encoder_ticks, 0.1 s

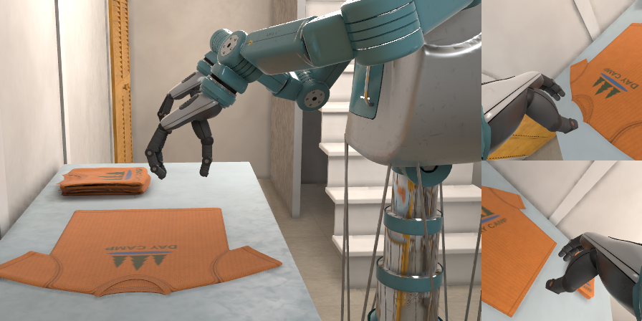R joints 27 22 -23 109 14 -87 28, 504 -203 994, 0 0 -100, 100 0 0, 57, tips 15 11 125, 21 83 125, 4 83 125. L joints 71 51 -88 109 37 -64 70, 503 224 994, 0 0 -100, -100 0 0, 57, tips 15 -11 125, 21 -83 125, 4 -83 125. Torso joints 422. Base. Camera 490 1287 1247, -8 -97 -22, -100 8 1
2354,2298,1781,3286,2208,1054,2367,57,15,11,125,21,83,125,4,83,125,2855,2634,1051,3290,2470,1320,2843,57,15,-11,125,21,-83,125,4,-83,125,422,0,0,2048

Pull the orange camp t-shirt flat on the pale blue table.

2354,2296,1786,3299,2206,1044,2365,57,15,10,125,21,83,125,4,83,125,2833,2639,1088,3304,2462,1302,2832,58,15,-10,125,21,-83,125,4,-83,125,398,0,0,2048
